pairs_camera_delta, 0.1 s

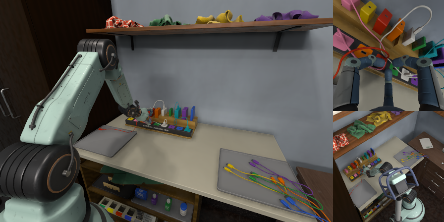R -118 46 1042, 37 23 90, 92 2 -39, 19, tips 0 -17 132, 15 9 132, -15 9 132. Base. Camera 551, 0 -92 -40

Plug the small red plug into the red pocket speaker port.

position x=-5 y=-6 z=-13 rotation rx=-0.1 ry=+0.0 rz=+0.0 grip=+1 thumb thumb_x=+0 thumb_y=+0 thumb_z=+0 index index_x=+0 index_y=+1 index_z=+0 middle middle_x=+0 middle_y=+0 middle_z=+0 | base forward=+0 left=+0 turn_left=+0.0
